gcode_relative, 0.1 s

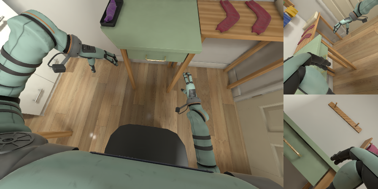R 482 -179 703, 77 14 -62, 61 11 79, 81, tips 12 -11 103, 18 89 104, 3 90 105. L 430 211 864, 0 0 -100, -47 88 0, 81, tips 13 11 103, 18 -89 104, 3 -89 106. Base. Camera 206 11 1203, 33 8 -94, 13 -99 -4

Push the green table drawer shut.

M2
